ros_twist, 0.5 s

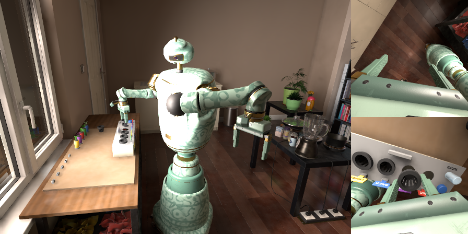R 195 -513 180, 0 -1 -100, -2 -100 1, 57. L 212 580 392, 0 0 -100, 0 -100 0, 110. Base. Camera 878 970 772, -59 -73 -33, -78 62 1

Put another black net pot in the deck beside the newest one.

right_twist: {linear: {x: -0.005, y: 0.005, z: -0.017}, angular: {x: 0.01, y: 0.00, z: 0.02}}
right_gripper: {position: 0.054}
left_twist: {linear: {x: 0.000, y: 0.000, z: 0.000}, angular: {x: 0.00, y: 0.00, z: 0.00}}
left_gripper: {position: 0.110}
cmd_vel: {linear: {x: 0.000, y: 0.000}, angular: {z: 0.000}}
